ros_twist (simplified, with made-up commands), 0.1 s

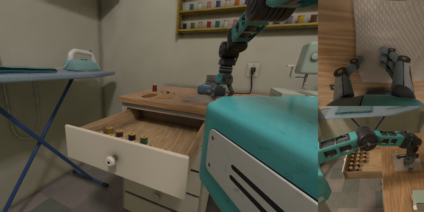R 670 -190 795, 2 2 -100, 50 86 3, 37, tips 0 -25 121, 19 26 123, 0 26 123, -19 26 123. Camera -28 276 936, 95 -21 -24, -21 -98 4

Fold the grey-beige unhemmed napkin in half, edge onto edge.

twist: {linear: {x: -0.103, y: -0.076, z: -0.001}, angular: {x: 0.00, y: 0.00, z: 0.00}}
gripper: {position: 0.043}
thumb: {thumb_x: 0.000, thumb_y: -0.014, thumb_z: 0.005}
index: {index_x: 0.000, index_y: 0.000, index_z: 0.000}
middle: {middle_x: 0.000, middle_y: 0.000, middle_z: 0.000}
ring: {ring_x: 0.000, ring_y: 0.000, ring_z: 0.000}
